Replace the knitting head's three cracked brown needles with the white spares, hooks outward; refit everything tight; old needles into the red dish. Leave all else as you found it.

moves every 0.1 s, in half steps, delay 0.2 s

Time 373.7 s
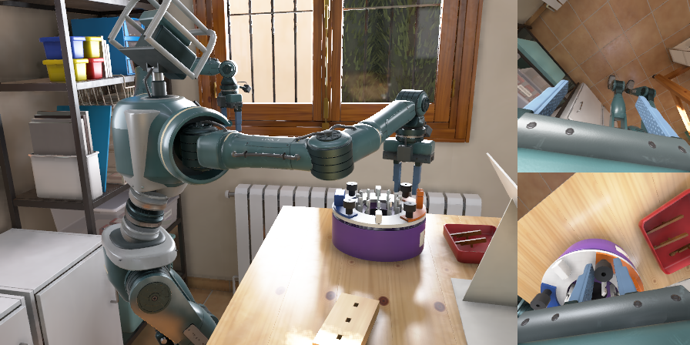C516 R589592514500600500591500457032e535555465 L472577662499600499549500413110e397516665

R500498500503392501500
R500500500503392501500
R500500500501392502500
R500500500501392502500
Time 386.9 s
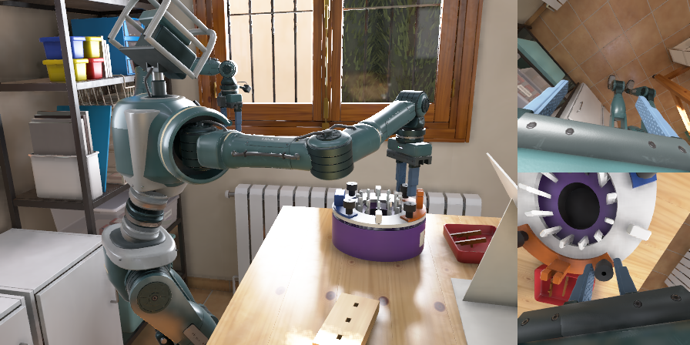C516 R589592514500600500459500591029e535555464 L472577662499600499549500413110e397516665

R500500500497610499500
R500500500497610499493
R500500500497608499504
R500500500497608499500
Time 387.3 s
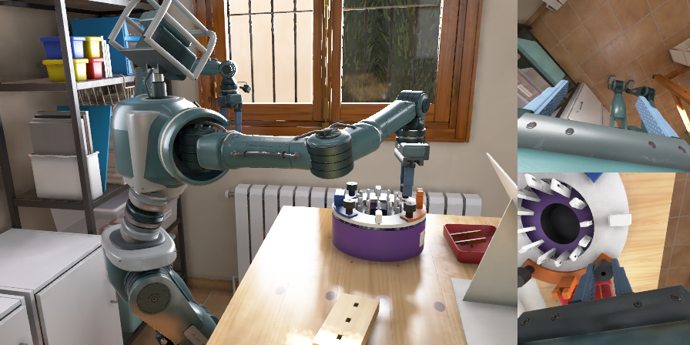C516 R589592514500600500521500598026e535555464 L472577662499600499549500413110e397516665

R500500500496608498500
R500500500494608499500
R500500500497608499500
R500500500497608499500
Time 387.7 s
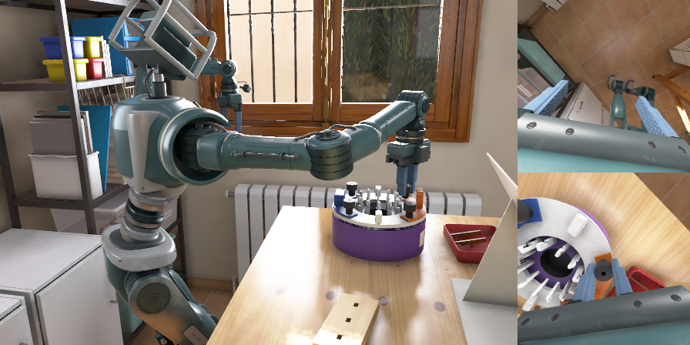C516 R589592514500600501586499551025e535555464 L472577662499600500549500413110e397516665

R500500500497610499500e502494503
R501500502497610499500
R503500501497608499500
R503500501497608499500
